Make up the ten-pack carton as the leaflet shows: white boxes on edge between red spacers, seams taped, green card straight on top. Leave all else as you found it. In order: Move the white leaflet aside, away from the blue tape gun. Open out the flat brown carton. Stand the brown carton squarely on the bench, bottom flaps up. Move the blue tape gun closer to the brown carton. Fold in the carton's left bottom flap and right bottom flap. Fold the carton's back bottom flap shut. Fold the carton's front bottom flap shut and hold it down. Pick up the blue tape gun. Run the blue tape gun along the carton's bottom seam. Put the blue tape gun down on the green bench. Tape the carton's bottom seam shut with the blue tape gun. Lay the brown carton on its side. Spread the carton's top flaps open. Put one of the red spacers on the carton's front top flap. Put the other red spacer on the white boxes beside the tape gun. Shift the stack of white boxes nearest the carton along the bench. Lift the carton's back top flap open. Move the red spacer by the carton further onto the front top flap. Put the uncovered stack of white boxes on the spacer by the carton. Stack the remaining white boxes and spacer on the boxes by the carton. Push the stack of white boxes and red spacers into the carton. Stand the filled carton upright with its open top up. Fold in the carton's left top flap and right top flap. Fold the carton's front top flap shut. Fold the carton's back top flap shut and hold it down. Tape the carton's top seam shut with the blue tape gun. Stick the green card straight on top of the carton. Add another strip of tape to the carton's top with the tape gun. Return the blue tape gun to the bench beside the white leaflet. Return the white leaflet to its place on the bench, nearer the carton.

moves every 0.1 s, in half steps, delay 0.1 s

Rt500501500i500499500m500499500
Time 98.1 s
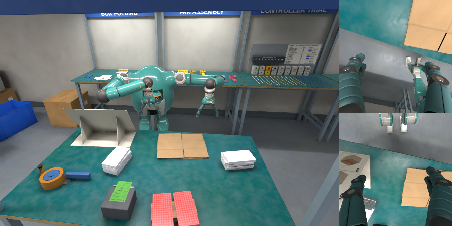C527 R460646537500600499599500513126t500425646i512574647m488574647e389605521 L565650534500600500401500486126t500575645i512426647m488426647e598607600

R476482493500502500500t500509500i500491500m500491500e469468505
R436454481503504500500t500512500i500488500m500488500e424432519
R410436474506508500500t500511500i500489500m500489500e399424535
R404432474506514500500t500508499i500490499m500490499e399442543
R407432474508520500500t500507500i500489500m500489500
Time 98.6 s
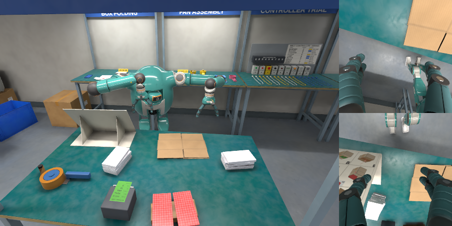C527 R446636533501600501600499509106t500437646i512561647m488561647e375594526 L564650534500600499401500486126t500575645i512426647m488426647e598607600

R408432473513524501500t500506500i500489500m500489500
R408434473516530502500t500506500i500488500m500488500e429462553 Le500500500
R407436471516536502500t500507500i500489500m500489500e436458558
R407434471518542502500t500508500i500489500m500489500e446468553
R407436471521548502500t500508500i500488500m500488500
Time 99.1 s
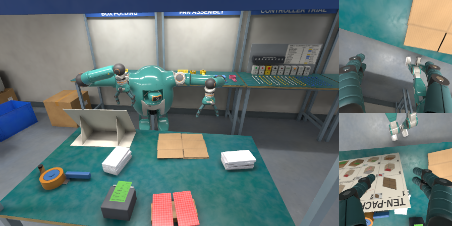C527 R420617525503599514598500480080t500447646i512544647m488544647e353584540 L565650534500600499401500486126t500575645i512426647m488426647e598607600

R411444470524550502500t500509500i500488500m500488500
R417456470524550502500t500509500i500488500m500488500e476484532
R421468468524552502500t500509500i500495500m500495500e480468537
R424478468524554502500t500510500i500495500m500495500e486460537
R425492467524554502500t500512500e491464531
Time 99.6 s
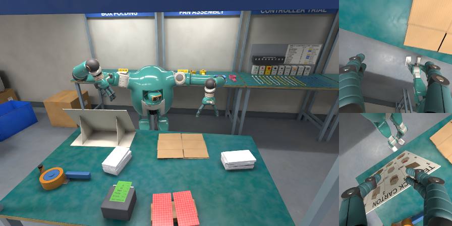C527 R396604518515593533577510437053t500460646i512530647m488530647e344578551 L565650534500600499401500486126t500575645i512426647m488426647e598607600

R429506466524554502500t500503499i500495499m500495499e496478518
R434514467525554503500t500510498i500490498m500490498e500486508
R437520470525556503500t500503499i500498499m500498499e500492506
R438522471524556502500t500510498i500495499m500495499e500498500
R441524474524554502500t500500501i500505501m500505501e500504497
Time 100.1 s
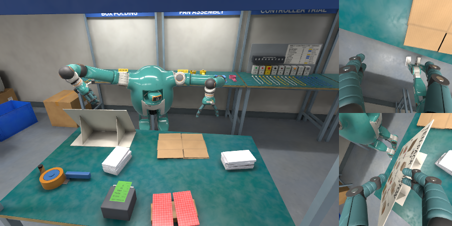C527 R378606509535584542535530411034t500472645i512523646m488523646e343572556 L565650534500600500401500486126t500575645i512426647m488426647e598607600

R444524477524554502500e500506494
R445526478524554502500e500508494
R459520484518540502500e501508493
R482508493510518501500
R497502497501504501500
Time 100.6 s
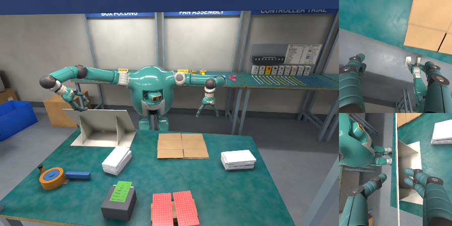C527 R365612503553576539495548413038t500472646i512527647m488527647e343574555 L564650534500600500401500486126t500575645i512426647m488426647e598607600

hold
hold
R514520511500502500500
R530540521
R531544523
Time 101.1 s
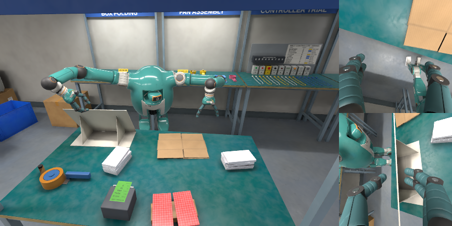C527 R367615505553576538493548413038t500472646i512527647m488527647e342574556 L565650534500600500401500486126t500575645i512426647m488426647e598607600

R528540520
R528538520
R527536519
R515522510
hold
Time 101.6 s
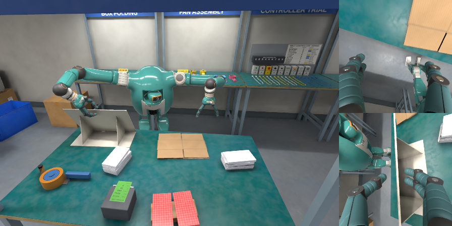C527 R375626510553576538493548413038t500472646i512527647m488527647e337577562 L565650534500600500401500486126t500575645i512426647m488426647e598607600

R500500500
Rt500504500i500496500m500496500
Rt500505500i500495500m500495500
Rt500505500i500495500m500495500
Rt500505500i500495500m500495500
Rt500505500i500495500m500495500
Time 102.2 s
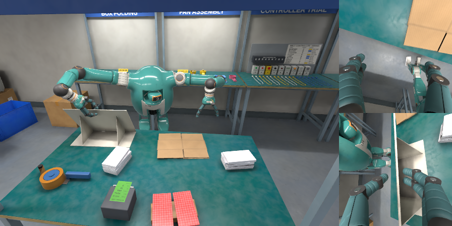C527 R375626510553576538493548413030t500476646i512523647m488523647e336577562 L565650534500600500401500486126t500575645i512426647m488426647e598607600

Rt500505500i500495500m500495500
Rt500505500i500495500m500495500
Rt500505500i500495500m500495500
Rt500505500i500495500m500495500
Rt500505500i500495500m500495500
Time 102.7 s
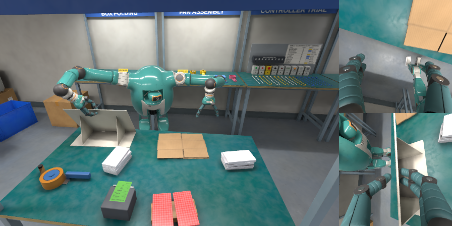C527 R375626510553576538493548413016t500483645i512516647m488516647e336577562 L565650534500600500401500486126t500575645i512426647m488426647e598607600

Rt500505500i500495500m500495500
Rt500505500i500495500m500495500
Rt500505500i500499500m500499500
Rt500505500i500501500m500501500
Rt500502499i500497499m500497499
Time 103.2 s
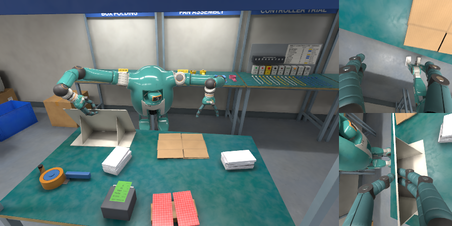C527 R375626510553576538493548413003t500491646i512511647m488511647e336577562 L565650534500600500401500486126t500575645i512426647m488426647e598607600

Rt500508496i500491497m500491497
Rt500515491i500484493m500484493
Rt500521487i500481491m500481491
Ri500483492m500483492
R500496500i500483492m500483492
R500484500
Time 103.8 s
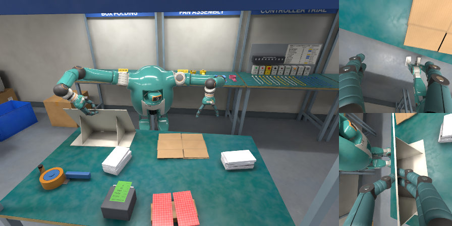C527 R375626510553576538493548413000t500494644i512509646m488509646e336577562 L565650534500600500401500486126t500575645i512426647m488426647e598607600

R500468500
R500450500m500482492
R500436500e508480500
R500428500
R500426500
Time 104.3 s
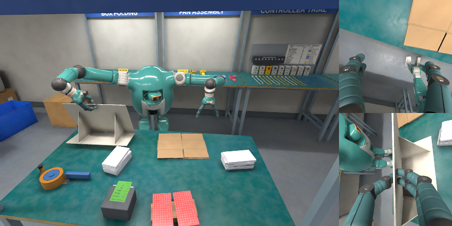C527 R375616510553576537493548412000t500494644i512508646m488509646e337575563 L564650534500600500401500486126t500575645i512426647m488426647e598607600

R500426500
R501432499
R501456499
hold
hold
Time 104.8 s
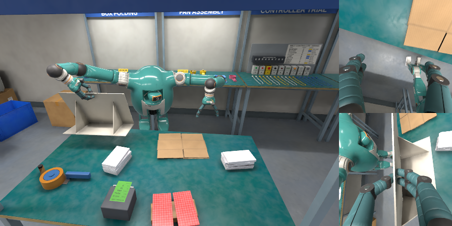C527 R375598510553576537493548412000t500494644i512508646m488509646e340570561 L565650534500600500401500486126t500575645i512426647m488426647e598607600

hold
hold
R484498501501516501500
R466496503501532501500
R458494503501536499500
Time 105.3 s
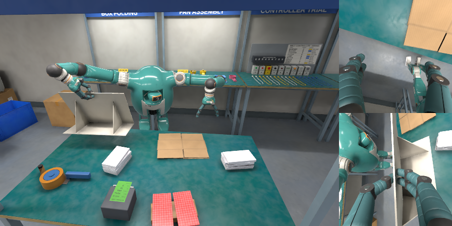C527 R374598510554576535489548413000t500494644i512508646m488509646e339571562 L565650534500600500401500486126t500575645i512426647m488426647e598607600

R460494503501536499500
R462494501500536500500
R462494504500536500500
R460494503500536500500
R460494503500536500500
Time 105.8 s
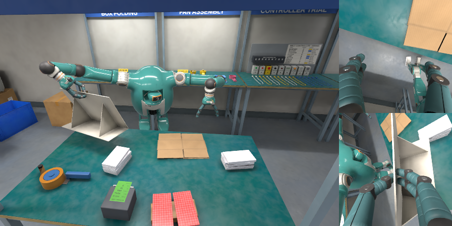C527 R363597510563576515460548422000t500494644i512508646m488509646e332576572 L565650534500600500401500486126t500575645i512426647m488426647e598607600

R463494503500536500500
R463496503500536500500
R463496503500536500500
R463496503500536500500
R463498503500536500500
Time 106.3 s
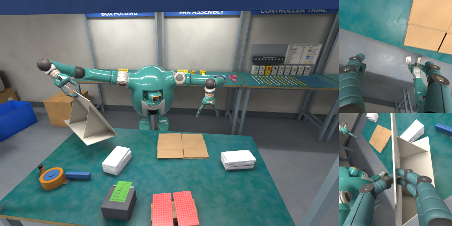C527 R353596510565576492436548441000t500494644i512508646m488509646e326582582 L565650534500600500401500486126t500575645i512426647m488426647e598607600

R463500503500536500500m500481491
R463504503500536500500e490516535
R463510503500536500500e491516540
R466516503500536500500
R466522503500536500500
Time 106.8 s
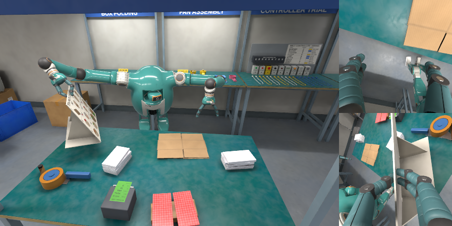C527 R342597510558576470419548466000t500494644i512508646m488509646e323588592 L565650534500600499401500486126t500575645i512426647m488426647e598607600

R466530503500536500500
R469536503500536500500
R469538503500534500500
R469540503500534500500
R473544501500532500500e501526541
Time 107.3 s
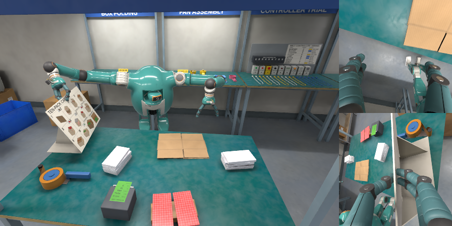C527 R332607510542576451412548499000t500494644i512508646m488509646e322595606 L564650534500600500401500486126t500575645i512426647m488426647e598607600

R479548501499526499500
R489550503499514499500
R497548503
R500530500
hold
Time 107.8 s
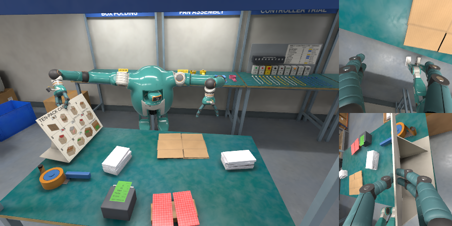C527 R328619510534576444413548512000t500494644i512508646m488509646e322599612 L564650534500600499401500486126t500575645i512426647m488426647e598607600

hold
hold
hold
hold
R501504501
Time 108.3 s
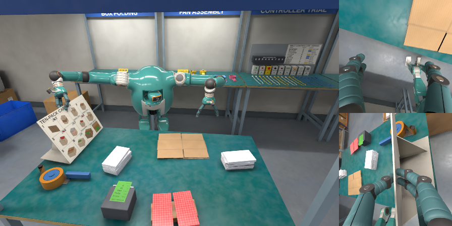C527 R328621510534576444413548512000t500494644i512508646m488509646e322599613 L564650534500600500401500486126t500575645i512426647m488426647e598607600

R501508501
R499510501t500520489i500485493m500480490
R499510501
R500510500
R500498500
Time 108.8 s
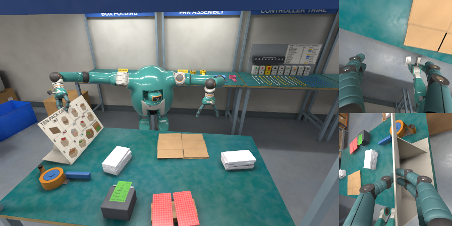C527 R328623510534576444413548512000t500494644i512508646m488509646e322599613 L564650534500600500401500486126t500575645i512426647m488426647e598607600

hold
hold
hold
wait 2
R493502501
R486506503
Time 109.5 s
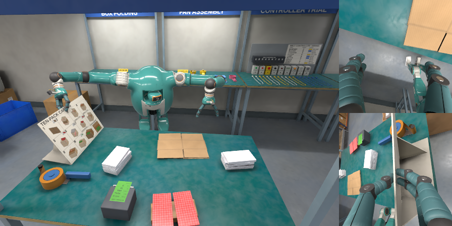C527 R328623510534576444413548512000t500494644i512508646m488508646e322599613 L564650534500600500401500486126t500575645i512426647m488426647e598607600

R482508504
R482508504
R482508504
R483508503t500515491i500488495m500486493
R490504501t500505497i500496498m500495498
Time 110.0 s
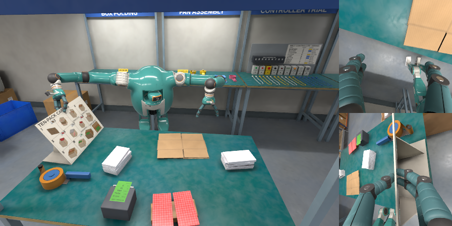C527 R323625511534576444413548512000t500494644i512508646m488508646e322599613 L564650534500600500401500486126t500575645i512426647m488426647e598607600

R497500500t500499500i500501500m500501500
Rt500498500i500502500m500502500
Rt500497500i500503500m500503500
Rt500496500i500504500m500504500
Rt500487501i500513500m500513500
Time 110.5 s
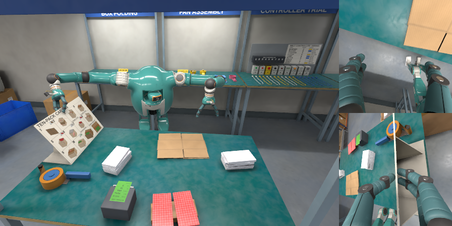C527 R322626511534575444413548512004t500491645i512512647m488511646e322599613 L565650534500600500401500486126t500575645i512426647m488426647e598607600

Rt500482501i500519499m500520499
Ri500518499m500518499
Rt500491500i500508500m500508500
Rt500496500i500501501m500501501
Rm500498501
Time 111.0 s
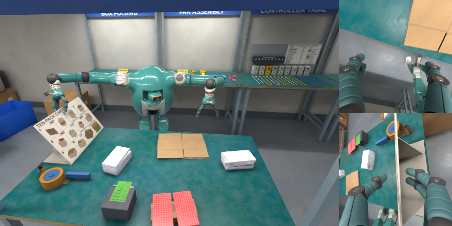C527 R322625511534576444413548512040t500471646i512529647m488529647e322599613 L565650534500600500401500486126t500575645i512426647m488426647e598607600

Ri500498500
hold
Rm500499500
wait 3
R497496503
R487472521
R476448538
R470438546e501500510
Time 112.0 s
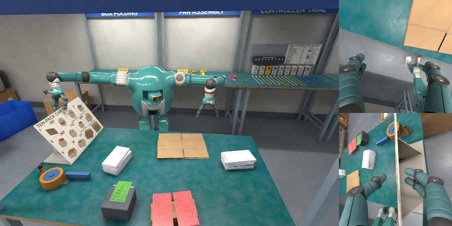C527 R319619515534575444413548512039t500471646i512528646m488528647e323599615 L564650534500600500401500486126t500575645i512426647m488426647e598607600

R473442544
R486464525
R496488507
hold
hold
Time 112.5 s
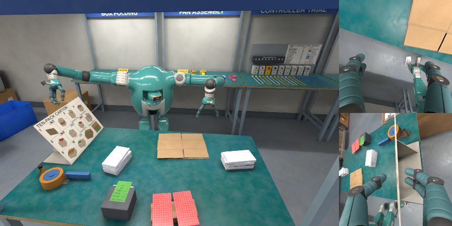C527 R315611521534575444413548512039t500471646i512528646m488528647e323599616 L565650534500600500401500486126t500575645i512426647m488426647e598607600

R500472500
R500442500
R501432499
R501438499
R500464500
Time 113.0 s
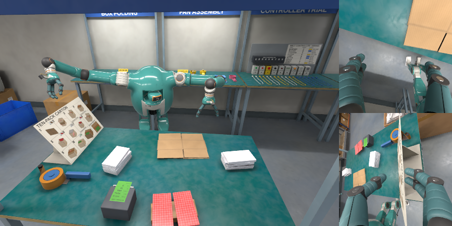C527 R315599521534576444413548512039t500471646i512528646m488528647e322594613 L565650534500600500401500486126t500575645i512426647m488426647e598607600

R500488500
hold
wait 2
B499502499
B498506496
B497510493
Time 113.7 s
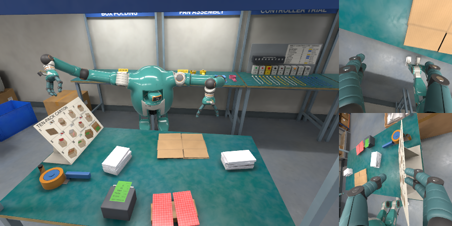C527 R315596522534576444413548512039t500471646i512528646m488528647e323593611 L565650534500600500401500486126t500575645i512426647m488426647e598607600

B495514490
B494517487
B493521485
B491524483
B490528481
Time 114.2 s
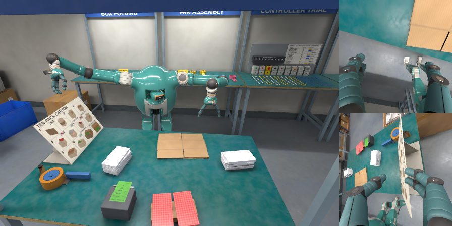C527 R319597533532575443414548516039t500471646i512528646m488528647e332593623 L569650534500600500400500491126t500575645i512426647m488426647e606607597

B490530479
B489532477
B489534475
B488536474
B487537474
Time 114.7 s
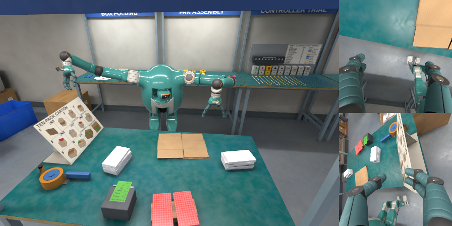C527 R327596551527575440416548523039t500471646i512528646m488528647e346593639 L576650532500600500400500499126t500575645i512426647m488426647e617607593

B487538473
B488538473
B488538473
B488537474
B488536474
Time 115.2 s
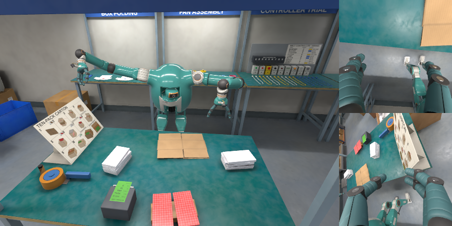C527 R340596574521575438418548531039t500471646i512528646m488528647e367593659 L585650530500600500400500509126t500575645i512426647m488426647e632607586

B488534475
B489532477
B489531479
B490528480
B492525482
